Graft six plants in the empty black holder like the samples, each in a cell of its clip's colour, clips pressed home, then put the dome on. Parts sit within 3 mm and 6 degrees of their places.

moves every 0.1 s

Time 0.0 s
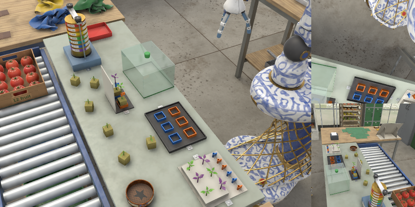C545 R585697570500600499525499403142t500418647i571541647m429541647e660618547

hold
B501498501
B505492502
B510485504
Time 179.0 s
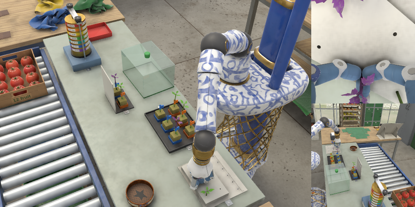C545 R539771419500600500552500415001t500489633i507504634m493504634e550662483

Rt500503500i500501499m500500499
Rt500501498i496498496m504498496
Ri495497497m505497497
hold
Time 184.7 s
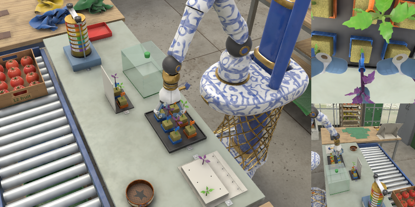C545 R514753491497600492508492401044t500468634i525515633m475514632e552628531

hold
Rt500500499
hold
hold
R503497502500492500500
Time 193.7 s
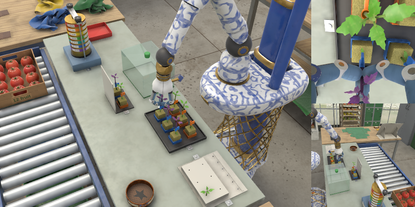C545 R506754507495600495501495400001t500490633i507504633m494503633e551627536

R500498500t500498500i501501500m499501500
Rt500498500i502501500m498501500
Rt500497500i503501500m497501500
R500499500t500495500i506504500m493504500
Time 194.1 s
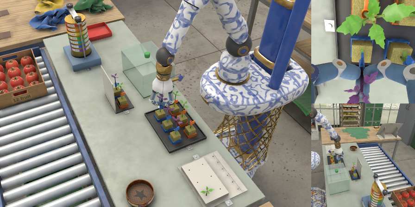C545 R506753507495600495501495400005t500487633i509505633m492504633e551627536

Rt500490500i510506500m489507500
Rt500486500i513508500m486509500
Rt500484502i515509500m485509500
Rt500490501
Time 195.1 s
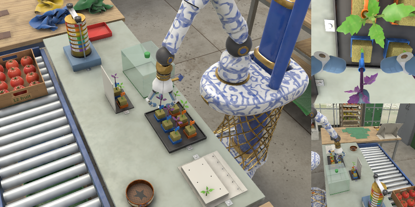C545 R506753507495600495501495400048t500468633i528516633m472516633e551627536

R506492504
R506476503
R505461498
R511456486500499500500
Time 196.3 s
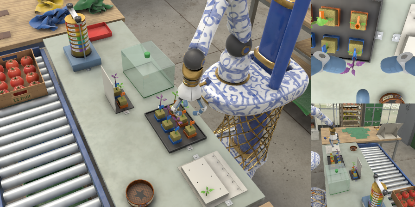C545 R532733473496600497508498400048t500468633i528516633m472516633e568622529

R524501447500498499500
R520500447500498499500
R517500446500497499500
R514501445
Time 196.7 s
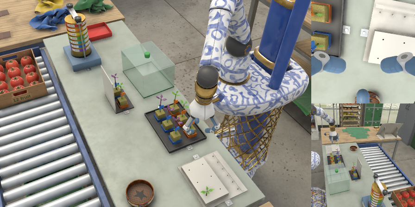C545 R540733450497600499511499401048t500468633i528516633m472516633e562628516

R512501444500498499500
R509502444500498499500
R507506445499497500500
R505516447499497500500
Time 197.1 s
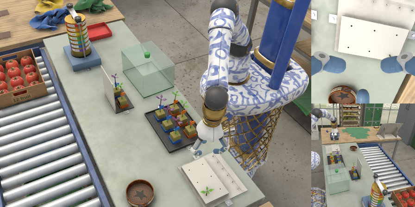C545 R545734426499600499514500401048t500468633i528516633m472516633e557639499

R503526451500497500500
R502538460
R501545470499498500500
R500544481499497500500
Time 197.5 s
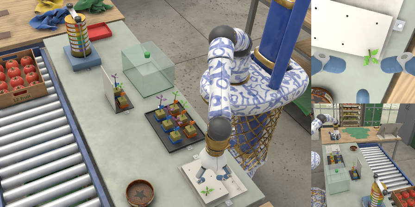C545 R546749408499600500518501402048t500468633i528516633m472516633e556657482

R499539490
R499523496499499500500
R500508500
hold
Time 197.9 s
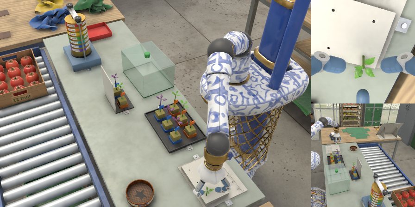C545 R546759405500600500520500402048t500468633i528516633m472516633e556664478

hold
R499508499
R499518498
R499522498
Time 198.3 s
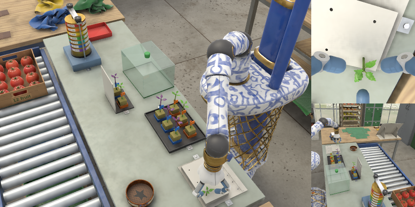C545 R545763405500600500520500402048t500468633i528516633m472516633e555666477

R500521499t500502500i498498500m503499500
R500518500t500508500i493496500m507496500
R500514501t500511500i490494500m510495500
R500507501i489494500m510494500
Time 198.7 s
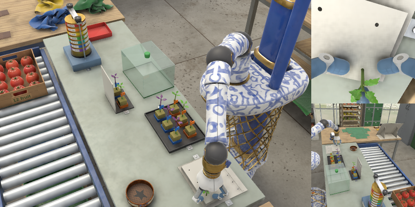C545 R545771405500600500520500402035t500475633i523513633m478513633e555670475

R500502501t500505499i495497499m505497499
Rt500504499i496498499m504498499
Rt500502500i496498500m504498500
Rt500502500i495498500m504498500
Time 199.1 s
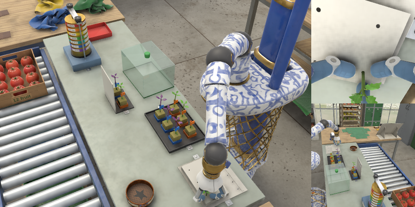C545 R545771405500600500520500402021t500481632i516509633m484509632e555671475

Rt500503500i495497500m504498500
R500500500t500504500i495497500m504497500
Rt500504500i495497500m504497500
Rt500504500i495497500m504497500
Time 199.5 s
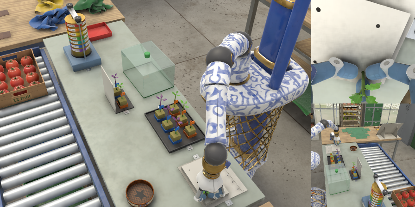C545 R545771405500600500520500402010t500485633i510506633m489506633e555671475

Rt500504500i495497500m505498500
Rt500505500i495497500m505498500
Rt500505500i499499499m505498500
Rt500505500i500500499m501500500
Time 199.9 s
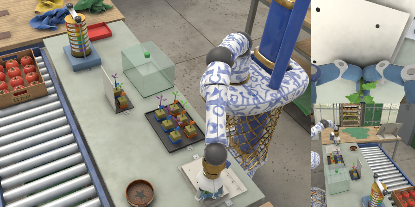C545 R546771405500600500520500402001t500490633i506504634m493504634e555671475

Rt500500499i497498497m502499498
Rt500501498i494497496m503497496
Ri494497497
Ri495498498m503498498
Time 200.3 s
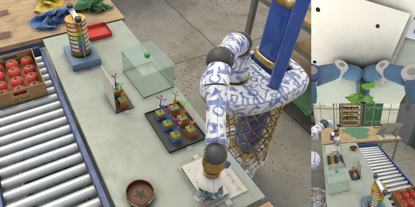C545 R546771405500600500520500402001t500490632i506503633m493504633e555671475

hold
hold
R499492500m504498498
R499484500
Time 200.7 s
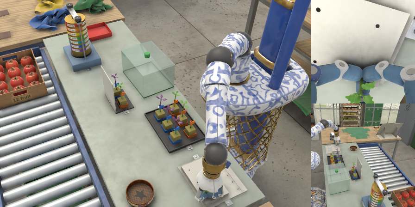C545 R545770405500600500520500402000t500490632i506504634m493504633e555670476

R499478502500503500500
R500475505500507500500
R499471515500511500500e497474516
R497467527500514499500e496464524
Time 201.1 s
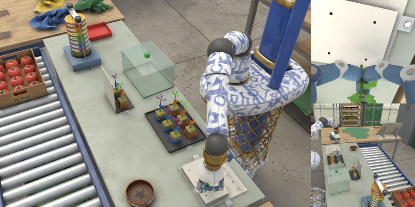C545 R545760408499600500510500401000t500490632i506503634m493504633e555662480

R495469538500515499500e499459530
R495474543501514500500e502460533
R495479547501514500500
R495483549501515499500
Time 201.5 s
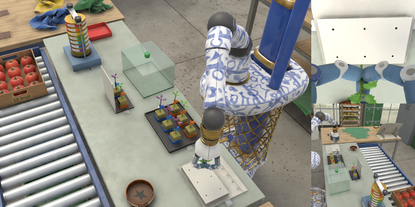C545 R543749425499600499489499401000t500490632i506503634m494504633e555645494

R495487550501515499500
R494489550501514500500
R494491551501514500500
R494493551501515499500
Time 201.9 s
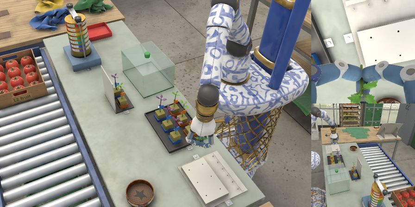C545 R541744446499600499468499405000t500490632i506503633m494504633e559632508

R494496552501515499500
R494498552501514500500
R494499552500514500500
R494501550500514499500
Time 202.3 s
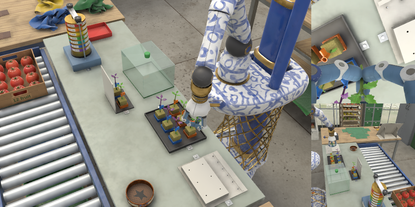C545 R539743468499600499449499414000t500490632i506503633m494504633e565625521

R495504543501515499500
R496506534501514500500
R498504519501508500500
R499501507501503500500
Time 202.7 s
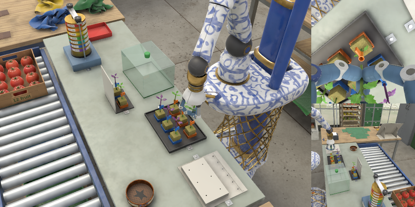C545 R538745483500600499434499425000t500490632i506503633m494504633e568622528

hold
hold
hold
hold
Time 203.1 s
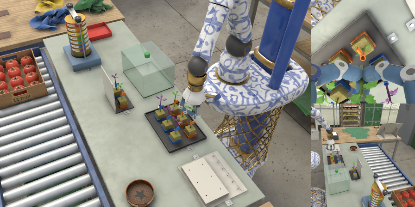C545 R537745483500600500434500425000t500490632i506503633m494504633e568622527

R499506499499501500500
R499512499498502499500
R499513499
R500510500
